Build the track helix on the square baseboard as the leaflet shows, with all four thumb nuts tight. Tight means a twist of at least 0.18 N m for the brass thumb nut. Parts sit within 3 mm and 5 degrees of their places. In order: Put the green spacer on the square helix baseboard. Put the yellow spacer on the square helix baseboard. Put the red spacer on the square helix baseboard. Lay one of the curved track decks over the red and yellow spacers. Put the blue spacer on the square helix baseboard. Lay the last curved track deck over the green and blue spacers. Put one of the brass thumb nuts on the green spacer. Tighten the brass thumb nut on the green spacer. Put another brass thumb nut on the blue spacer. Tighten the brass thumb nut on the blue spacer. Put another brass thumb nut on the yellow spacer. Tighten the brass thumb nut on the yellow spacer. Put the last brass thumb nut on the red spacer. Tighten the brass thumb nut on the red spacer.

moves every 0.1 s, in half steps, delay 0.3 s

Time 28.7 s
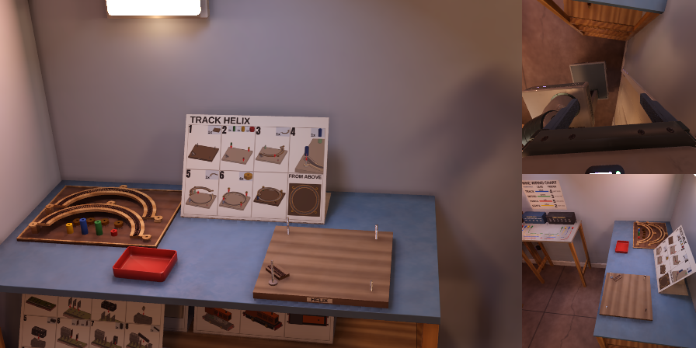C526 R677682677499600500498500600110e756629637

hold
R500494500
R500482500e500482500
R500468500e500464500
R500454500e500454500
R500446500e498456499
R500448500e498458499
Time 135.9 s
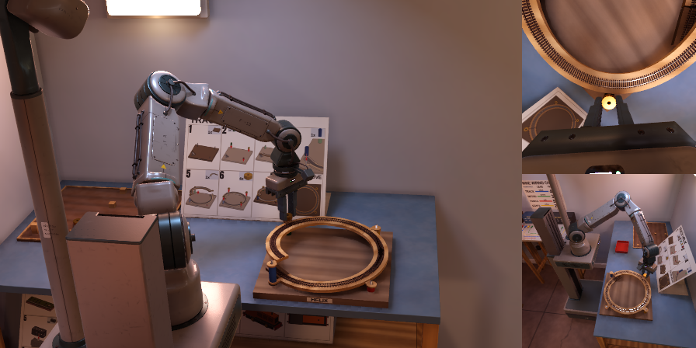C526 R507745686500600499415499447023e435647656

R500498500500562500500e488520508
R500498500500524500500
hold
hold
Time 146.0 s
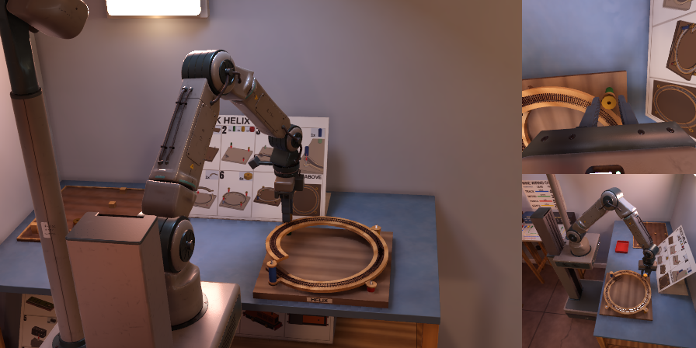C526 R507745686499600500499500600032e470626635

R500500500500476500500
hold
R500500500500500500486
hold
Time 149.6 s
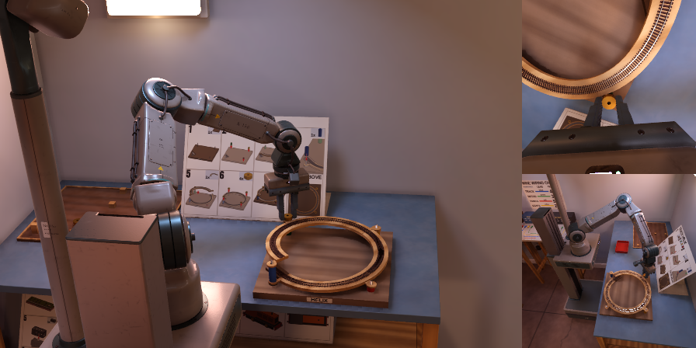C526 R507745686499600499400499491023e432652659

hold
R500498500500498500515
R500498500500498500509
R500500500500492500500
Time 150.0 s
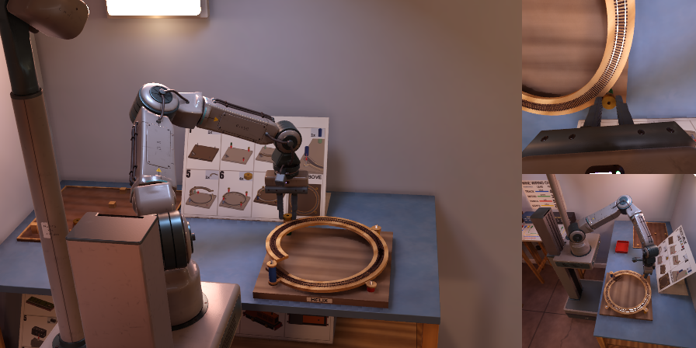C526 R507745686499600499401499512023e431653659

R500500500500456500500
R501500498500418500500
R500500497500398500500e513474488
R498500499500394500500
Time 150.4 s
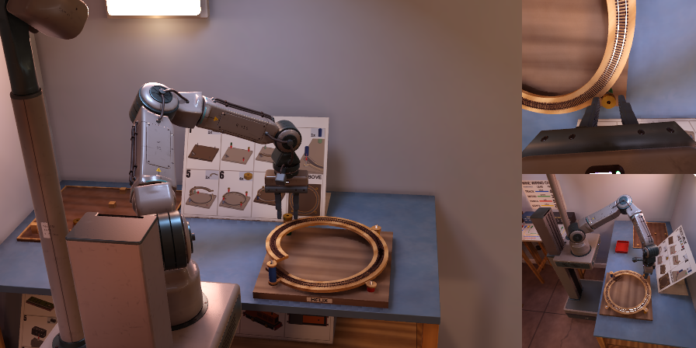C526 R507745686499600499400499505032e432652658

R500500500500394500500
R500500500500394500500e520472486
R500500500500394500500
R500500500500394500500
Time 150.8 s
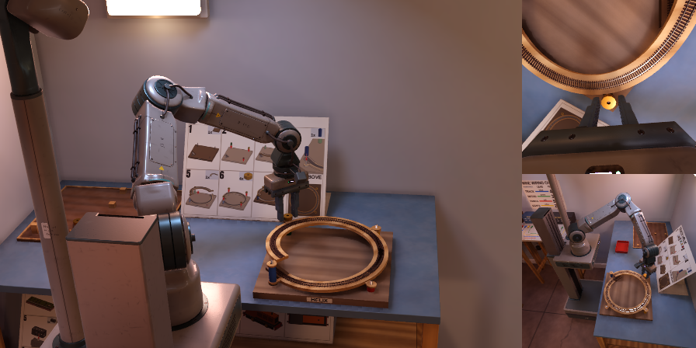C526 R507745686500600499423500436032e436646655

R500498500502394501500e526472483
R501498498499394502500
R500500500499394502500
R500500500500394500500
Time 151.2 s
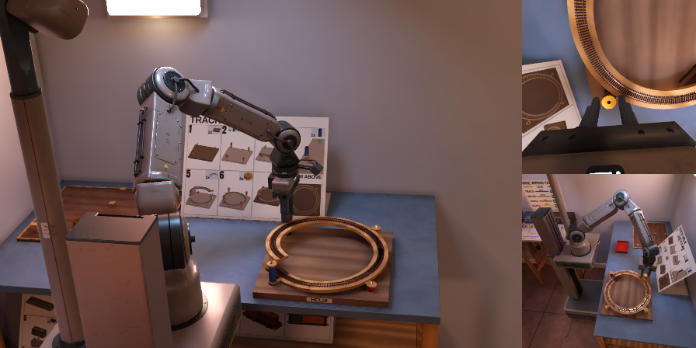C526 R507745686501600500491500400032e441640652

R500500500502394501500e527476481
R500500500500394500500
R500500500500394500500
R500500500500394500500
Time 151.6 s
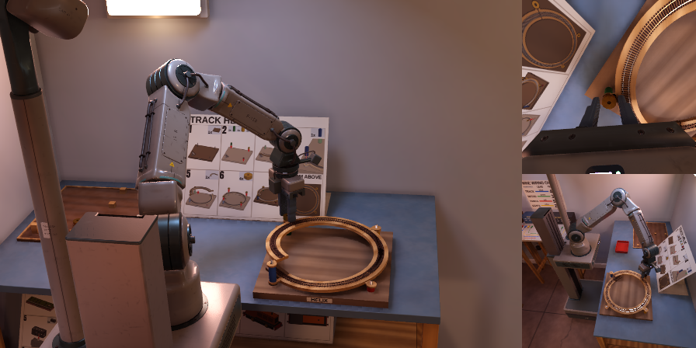C526 R507745686501600500564500423032e447634648

R500498500502394501500
R500500500500396500500e530486481
R500500500500396500500
R498500499500394500500
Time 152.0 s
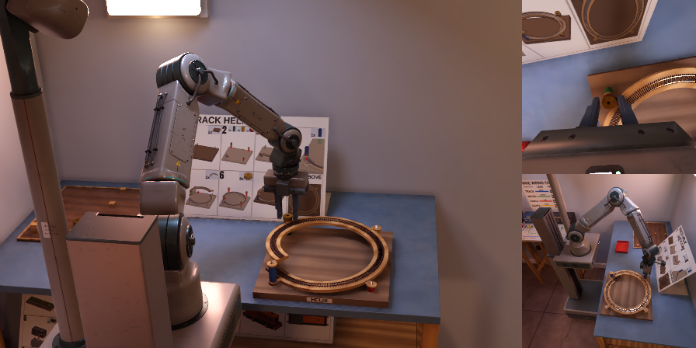C526 R507745686501600501600499492032e455630643

R500498500500394500500
R501500498499394502500e530492484
R500500500499394502500
R500500500502394501500
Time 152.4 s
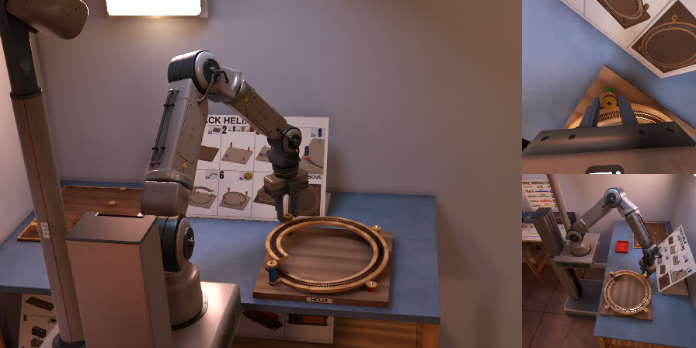C526 R507745686500600501576499564032e462627639

R500498500502394501500
R500500500500394500500
R499500502500396500500e527498484
R500500500502402501500
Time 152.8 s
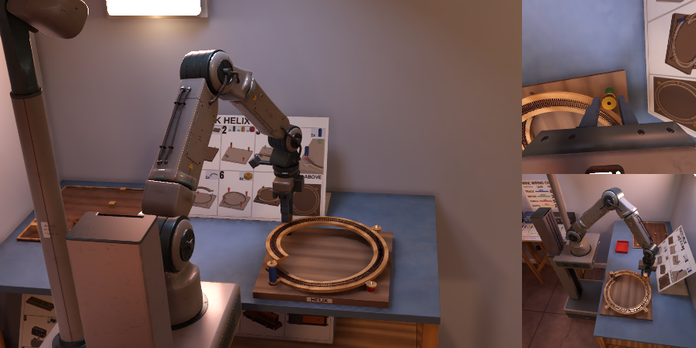C526 R507745686499600500508500600032e469626635

R501500498502438501500
R501500498500478500500
hold
R499500502500500500486
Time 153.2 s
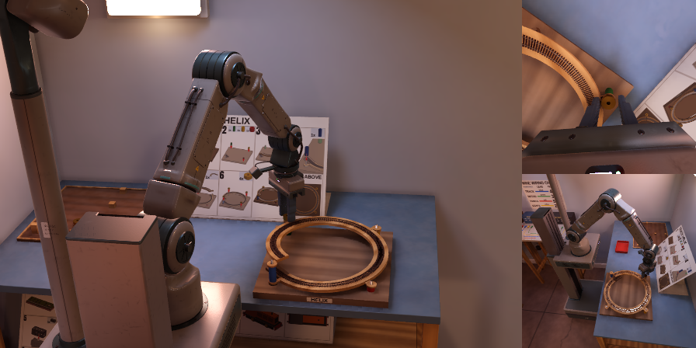C526 R507745686499600500440500580032e475625632

hold
hold
hold
R500500500500508500500
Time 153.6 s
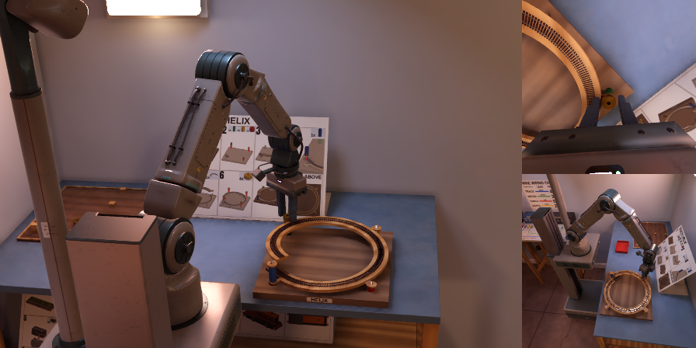C526 R507745686500600500436500577023e475625632

R500500500500544500500
R500500500500584500500
R500500500500602500500
R500500500500606500500
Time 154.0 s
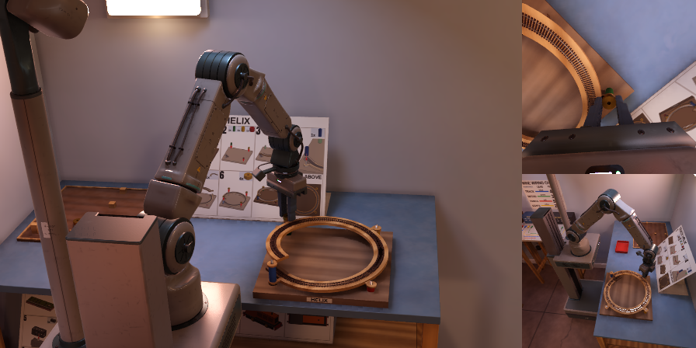C526 R507745686500600500447500585023e474625632

R500500500498606499500
R500500500498606499500
R500500500498606499500e463508521
R501500498498606499500
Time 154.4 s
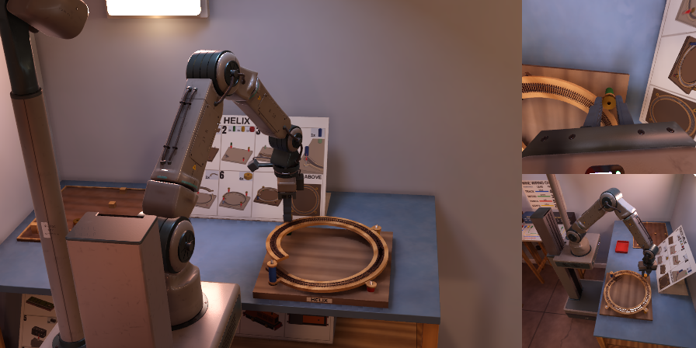C526 R507745687499600501522500598023e468626636

R501500498498606499500
R501500498498606499500e462512523
R501500498498606499500
R500500497498606499500
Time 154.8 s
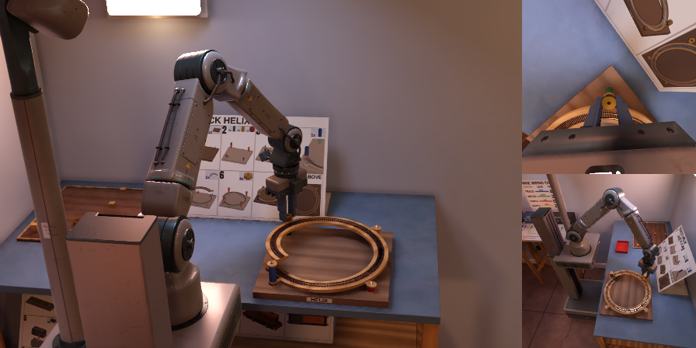C526 R507745687500600501584500554023e461628640

R500500497498606499500
R498500499498604499500e462520525
R498500499498604499500
R498500499498606499500
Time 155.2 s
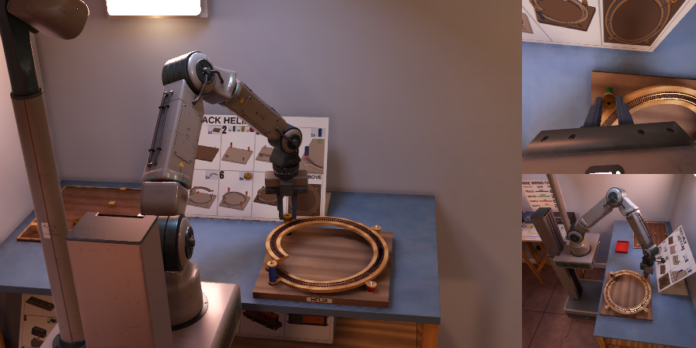C526 R507745687500600501598500478023e454631644

R498500499500606500500e465524522
R498500499500606500500
R500500500498606499500
R500500500498606499500
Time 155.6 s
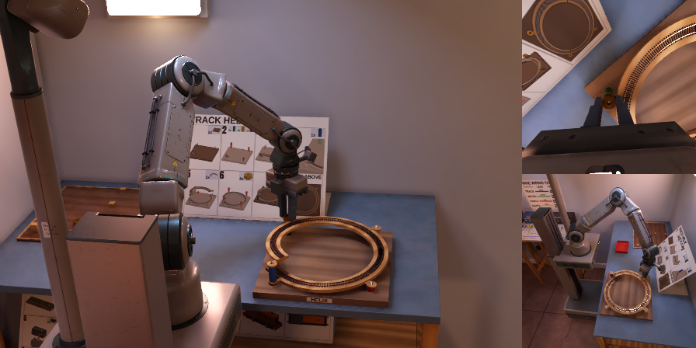C526 R507745687500600500554500416023e446635649

R500500500498606499500e470530519
R500498500500606500500
R500498500500606500500
R500498500500606500500e474532517
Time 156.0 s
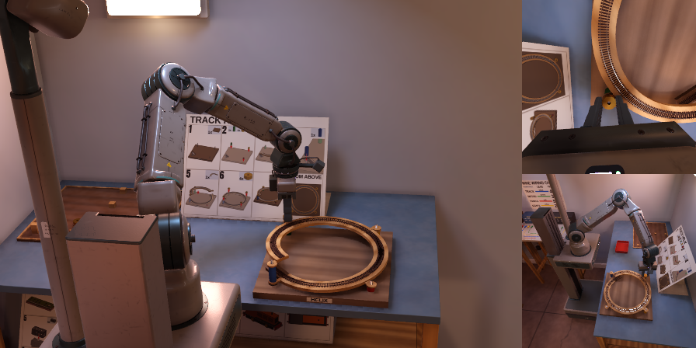C526 R507745686500600500478500402023e440641653

R500498500498606499500
R500498500498606499500
R499498502500606500500
R499498502500600500500e481528513
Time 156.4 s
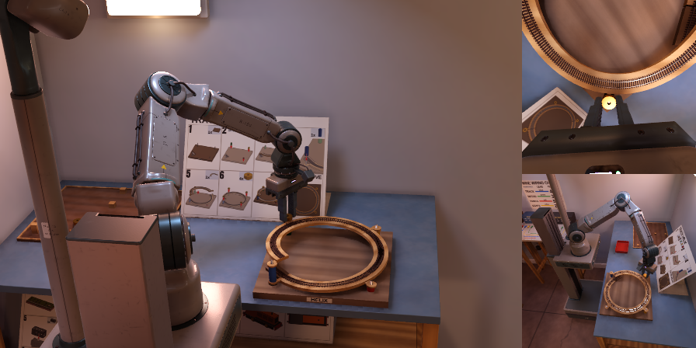C526 R507745686500600499416500446023e435647656

R502498501500564500500
R500500500500526500500
hold
R500500497500502500493
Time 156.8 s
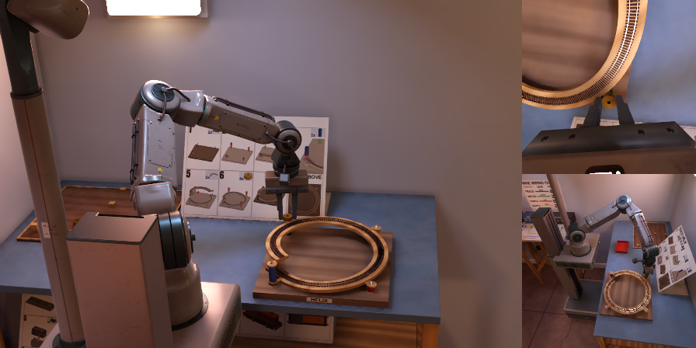C526 R507745687499600499400499508025e432652659

R500500497498502499514
R500500497498500499511
R500500500500500500500
hold
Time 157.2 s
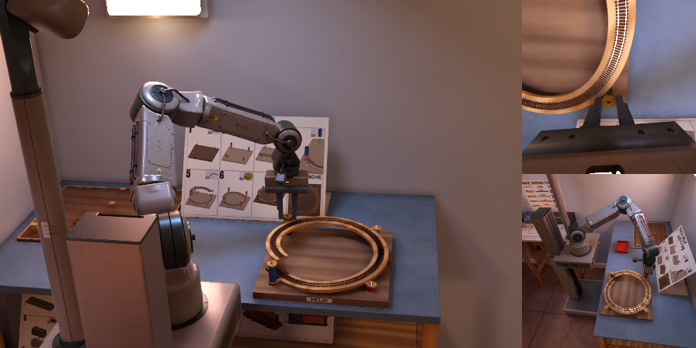C526 R507745686499600499401500511039e432653659

hold
hold
R485482503500494500500
R467466508500486500500
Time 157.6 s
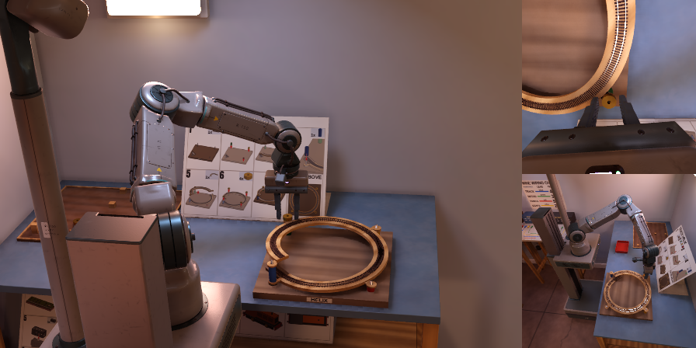C526 R507745686499600499401500511036e432653659

R430470516500472500500
R400486524500460500500e426476473
R384496530500454500500e420482470
R383498531500454500500e425482467
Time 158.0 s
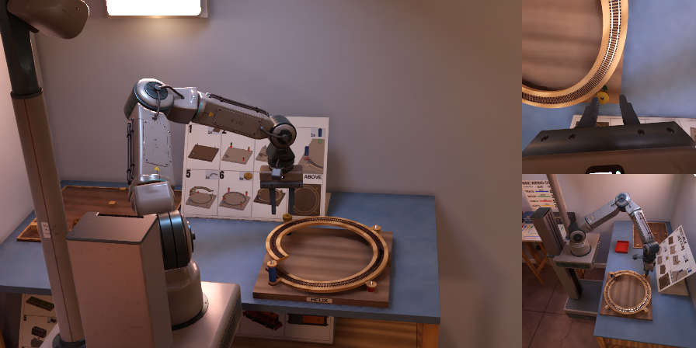C526 R500740688499600500400499500036e426648656

R384498530500454500500e431482467
R384500527500454500500e435486465
R383500528500454500500e441488465
R384500530499454502500e447492467
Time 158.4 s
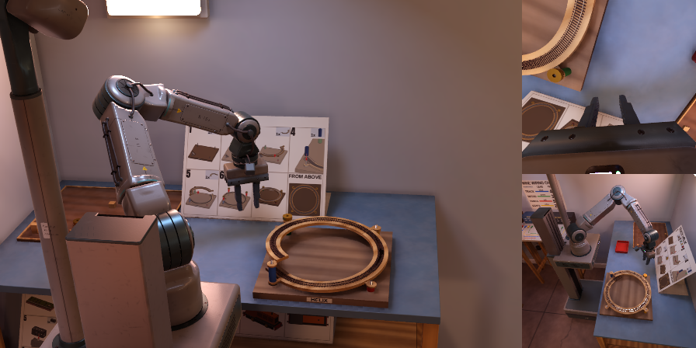C526 R475740694500600500406500466036e409644648

R384498530499454502500e451494468
R384500530500454500500e452498469
R384500530500454500500e457500470
R384500530500454500503e461504474
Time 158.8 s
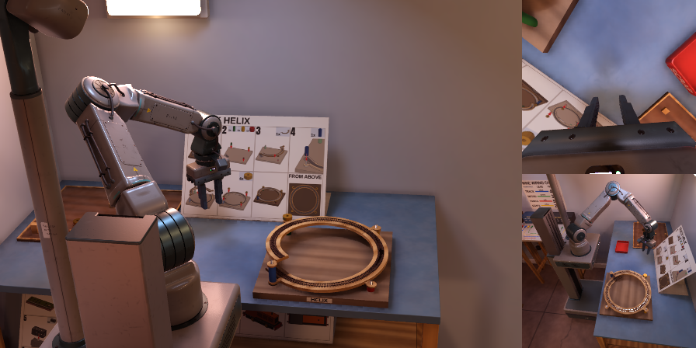C526 R449740700500600499423500436036e397642641

R384500530500454500500e464508477
R384500530499454502500e466510481
R384500530500454503500e469514487
R384504530502454501500
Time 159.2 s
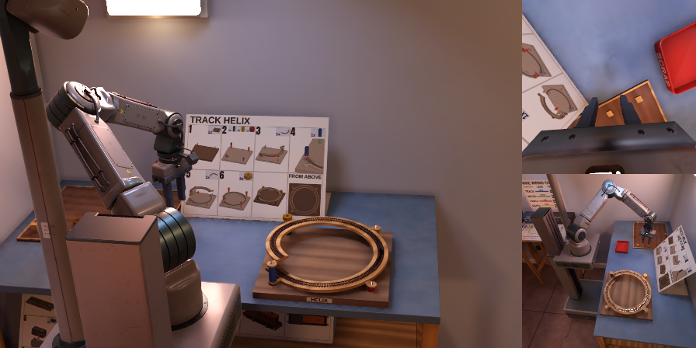C526 R424740706501600499449500414039e389643635

R384508530500454500500
R384512530500454500500
R390526529500454500500
R397538527502456501500e481550513
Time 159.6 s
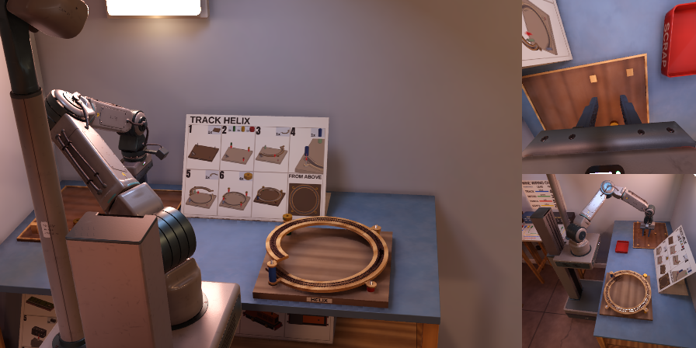C526 R399740711501600499481500402039e382647633

R426552521500462503500e484554515
R457554510500470503500e490542515
R485534505502484501500e498520509
R496512502
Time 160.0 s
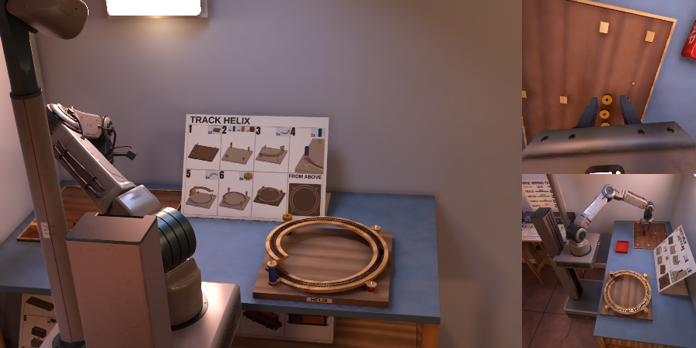C526 R377748716501600499514499401039e378657635

hold
hold
R501512498
R500526497
